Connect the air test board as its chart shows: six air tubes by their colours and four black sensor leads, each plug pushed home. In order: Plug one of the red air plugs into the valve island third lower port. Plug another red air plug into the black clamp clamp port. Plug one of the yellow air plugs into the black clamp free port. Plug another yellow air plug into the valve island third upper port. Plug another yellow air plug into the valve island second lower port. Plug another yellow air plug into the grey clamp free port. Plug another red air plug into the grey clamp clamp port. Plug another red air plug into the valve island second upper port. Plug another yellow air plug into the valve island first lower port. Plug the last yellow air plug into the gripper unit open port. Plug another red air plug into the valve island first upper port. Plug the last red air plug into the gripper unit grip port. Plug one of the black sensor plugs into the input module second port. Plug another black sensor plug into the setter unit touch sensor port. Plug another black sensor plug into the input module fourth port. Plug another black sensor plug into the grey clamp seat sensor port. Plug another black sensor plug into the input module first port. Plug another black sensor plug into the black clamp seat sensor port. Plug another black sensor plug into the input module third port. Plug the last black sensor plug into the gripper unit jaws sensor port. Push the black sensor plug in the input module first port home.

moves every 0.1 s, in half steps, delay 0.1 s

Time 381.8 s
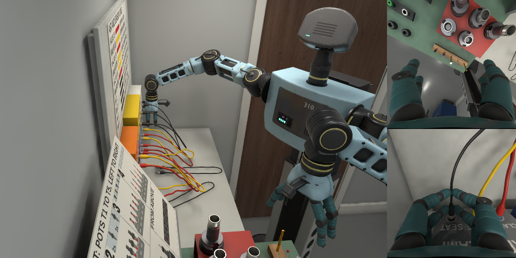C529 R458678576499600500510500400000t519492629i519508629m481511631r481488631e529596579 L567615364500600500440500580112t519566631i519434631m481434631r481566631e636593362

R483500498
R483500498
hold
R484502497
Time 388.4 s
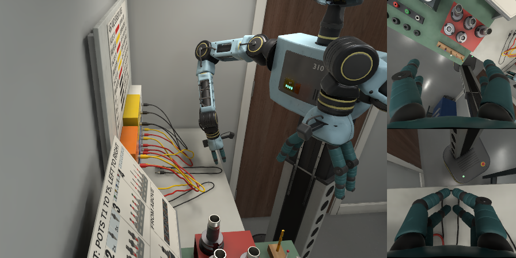C529 R543692523531595503509500400003t519490631i519509631m481510631r481491631e524583572 L567583364500600500440500580112t519566631i519434631m481434631r481566631e636561362

R500510500
R499526502
R500540503e492524479
R502546504
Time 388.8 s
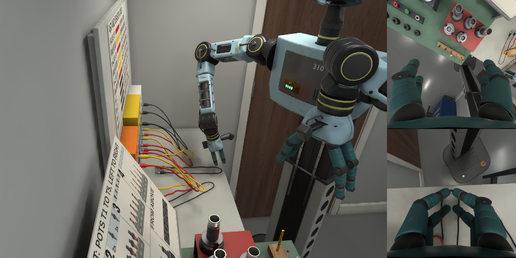C529 R543696523531595503509500400003t519490631i519509631m481510631r481491631e523585570 L567583364500600500440500580112t519566631i519434631m481434631r481566631e636561362

R500544503
R503540503
R511530502
R526516504
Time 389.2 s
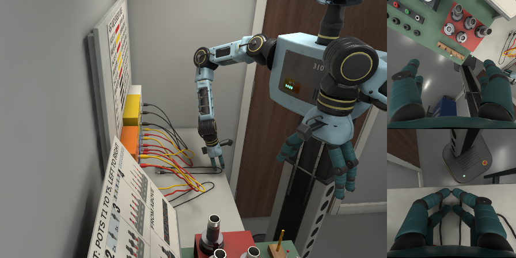C529 R543704523531595503509500400003t519490631i519509631m481510631r481491631e523590567 L567583364500600500440500580112t519566631i519434631m481434631r481566631e636561362

R536506505
R546504505r500499500
R549502505
R549502505m500502501r500497501
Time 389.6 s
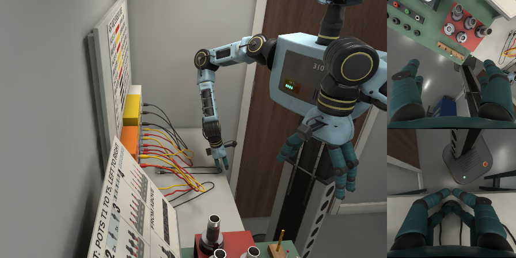C529 R548704523530595503509500400003t519490631i519509631m481508630r481493630e523590567 L567583364500600500440500580112t519566631i519434631m481434631r481566631e636561362

R551506505
R556516506m500503501r500496501
R564520509
R574520509m500504502
